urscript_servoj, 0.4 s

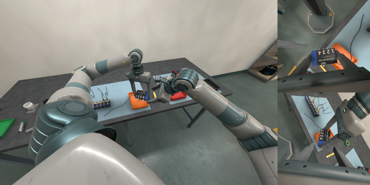R joints 69 -1 -69 109 -118 81 -15, 464 257 206, 9 58 -81, 89 32 33, 85. L joints 48 64 -38 126 -86 100 -109, 452 320 166, -4 -24 -97, -26 94 -22, 100. Torso joints 760. Camera 116 57 635, 52 46 -72, 66 -75 0
servoj([1.1986, -0.0127, -1.2124, 1.9057, -2.0553, 1.4205, -0.2560]) # right
rq_move(86) # right
servoj([0.8441, 1.1108, -0.6672, 2.2000, -1.5065, 1.7535, -1.9095]) # left
rq_move(56) # left
set_torso([0.760])

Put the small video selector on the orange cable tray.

servoj([1.1645, -0.0434, -1.2546, 1.8455, -2.1069, 1.3745, -0.2800]) # right
servoj([0.8447, 1.1106, -0.6668, 2.2006, -1.5057, 1.7538, -1.9086]) # left
rq_move(77) # left
